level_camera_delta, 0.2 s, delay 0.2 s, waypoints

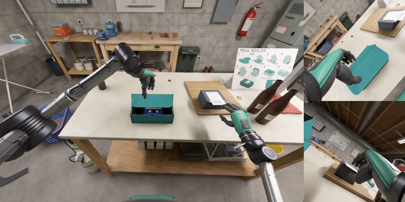R 358 433 375, -9 53 85, -7 -85 52, 29, tips 15 24 124, 21 69 125, 4 69 125, -13 70 122, -27 72 109. L -17 329 415, 4 100 -6, -35 -5 -93, 58, tips 15 -11 124, 21 -84 125, 4 -84 125, -12 -84 122, -27 -84 111. Base. Head 0 42. Camera 1438, 0 68 73, 100 0 0

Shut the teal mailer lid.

R519510500502514501501t500500500i500500500m500500501l500500500 L519520504490485511501t500501500i500500500m500500500r500500500l499498499 B500500499 E496500
